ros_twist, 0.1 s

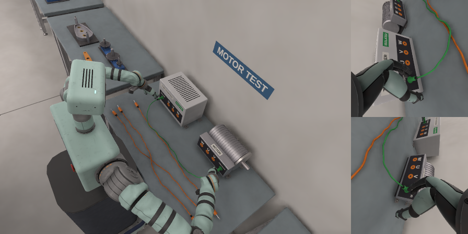R 493 -343 115, 47 -32 -82, 51 86 -4, 55, tips 12 5 105, 17 73 106, 3 72 105. L 485 336 115, 29 32 -90, -60 79 9, 54, tips 13 -6 104, 18 -73 106, 3 -73 105. Base. Camera -57 -539 1208, 42 46 -78, 83 -55 12

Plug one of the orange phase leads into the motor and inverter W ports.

right_twist: {linear: {x: -0.054, y: -0.058, z: -0.016}, angular: {x: 0.10, y: -0.24, z: -0.65}}
right_gripper: {position: 0.055}
right_thumb: {thumb_x: 0.000, thumb_y: 0.000, thumb_z: 0.000}
right_index: {index_x: 0.000, index_y: 0.000, index_z: 0.000}
right_middle: {middle_x: 0.000, middle_y: 0.000, middle_z: 0.000}
left_twist: {linear: {x: -0.056, y: 0.017, z: -0.014}, angular: {x: 0.01, y: -0.22, z: 0.67}}
left_gripper: {position: 0.054}
left_thumb: {thumb_x: 0.000, thumb_y: 0.000, thumb_z: 0.000}
left_index: {index_x: 0.000, index_y: 0.000, index_z: 0.000}
left_middle: {middle_x: 0.000, middle_y: 0.000, middle_z: 0.000}
cmd_vel: {linear: {x: 0.000, y: 0.000}, angular: {z: 0.00}}
